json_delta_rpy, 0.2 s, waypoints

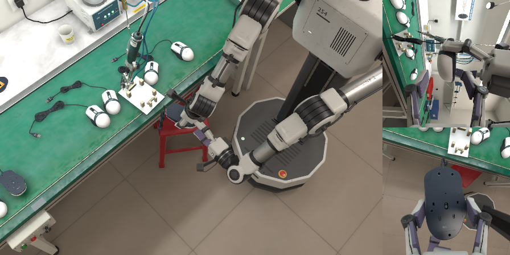R 641 -194 310, -4 -38 -92, -95 -26 15, 72. L 637 -130 303, -8 -100 -2, 1 -2 100, 67. Camera 1113 252 1532, -33 -29 -90, -71 70 4

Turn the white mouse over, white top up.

{"right": {"position": {"x": 0.2, "y": -0.6, "z": 0.0}, "rotation": {"roll": 0.2, "pitch": -0.1, "yaw": -0.1}, "grip": 0.68}, "left": {"position": {"x": -2.8, "y": -23.2, "z": -0.3}, "rotation": {"roll": 0.0, "pitch": -0.2, "yaw": 0.1}, "grip": 0.69}}
